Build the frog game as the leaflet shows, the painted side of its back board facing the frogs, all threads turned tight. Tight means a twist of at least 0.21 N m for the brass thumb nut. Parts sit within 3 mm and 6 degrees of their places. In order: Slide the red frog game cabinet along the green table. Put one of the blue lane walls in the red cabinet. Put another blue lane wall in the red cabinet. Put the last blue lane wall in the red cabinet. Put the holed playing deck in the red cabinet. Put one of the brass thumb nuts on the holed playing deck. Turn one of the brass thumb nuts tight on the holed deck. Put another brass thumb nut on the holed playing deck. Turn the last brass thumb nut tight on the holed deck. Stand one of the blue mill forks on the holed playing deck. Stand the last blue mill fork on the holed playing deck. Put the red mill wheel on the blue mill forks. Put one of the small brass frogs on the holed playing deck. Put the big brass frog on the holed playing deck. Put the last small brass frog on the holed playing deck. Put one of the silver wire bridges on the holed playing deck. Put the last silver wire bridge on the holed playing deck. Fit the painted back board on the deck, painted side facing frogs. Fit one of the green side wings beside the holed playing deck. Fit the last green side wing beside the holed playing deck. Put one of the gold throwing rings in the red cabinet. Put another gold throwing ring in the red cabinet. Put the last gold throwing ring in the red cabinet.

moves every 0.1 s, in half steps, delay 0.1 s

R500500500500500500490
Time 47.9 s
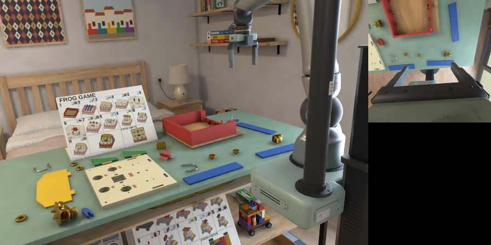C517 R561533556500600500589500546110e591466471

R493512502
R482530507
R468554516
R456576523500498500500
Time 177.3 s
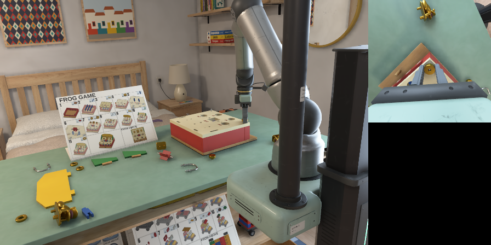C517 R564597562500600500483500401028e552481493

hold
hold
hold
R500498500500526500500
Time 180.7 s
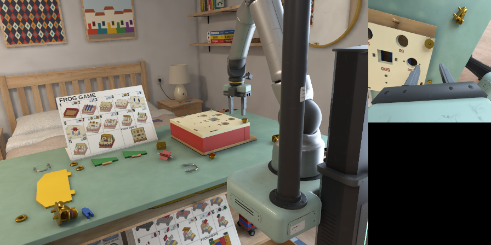C517 R553585551500600500581500442050e561472479

R483500485500440500500
R485500484500440500500
R485500484500442500500
R485500484500442500500
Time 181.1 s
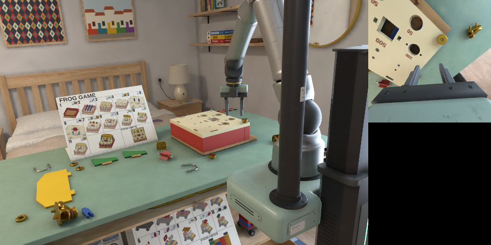C517 R549585548500600500599500485050e563471477

R483500485500440500500
R483500485500440500500
R483500485500440500500
R483500485500440500500
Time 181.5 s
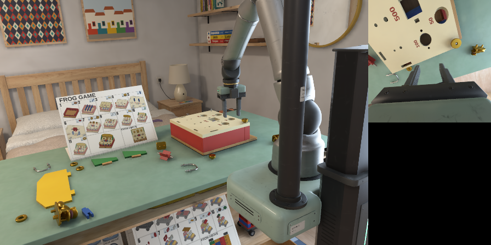C517 R546585544500600500595500531050e564470475

R483500485500440500500
R486500485500440500500
R486500485500442500500
R485500484500442500500
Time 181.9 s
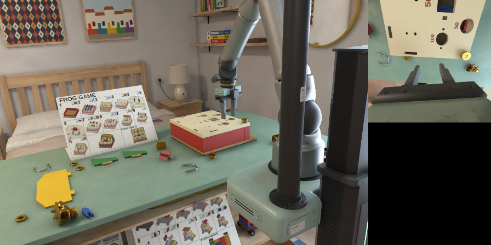C517 R542585541500600500571500570050e565469474

R483500485500440500500
R483500485500440500500
R485500484499440502500
R485498484500440500500
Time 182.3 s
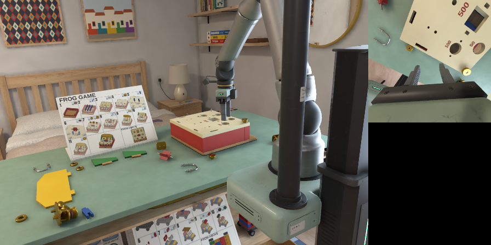C517 R539585538500600500532500595050e566469473

R483500485500440500500
R483500485500440500500
R485500487500442500500
R485500484500442500500
